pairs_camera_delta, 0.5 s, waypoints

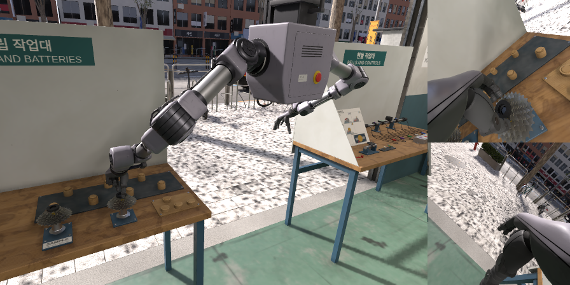R 444 -80 1683, -3 94 33, -62 -27 74, 96, tips 15 -12 123, 26 105 124, 5 106 125, -16 106 122, -40 102 103. L -375 199 1058, -8 94 33, 49 33 -81, 47, tips 14 -15 124, 23 -77 125, 5 -77 125, -11 -40 66, -27 -38 59. Base. Camera 666, 3 -94 -33

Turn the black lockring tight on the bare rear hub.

R: position x=+0 y=+0 z=+0 | L: position x=+1 y=-6 z=-3 rotation rx=+0.1 ry=-2.3 rz=-0.7 grip=+13 thumb thumb_x=+1 thumb_y=+7 thumb_z=+0 index index_x=+1 index_y=-8 index_z=+0 middle middle_x=+0 middle_y=-9 middle_z=+0 ring ring_x=+0 ring_y=+0 ring_z=+0 little little_x=+0 little_y=+0 little_z=+0 | base forward=+0 left=+0 turn_left=+0.0
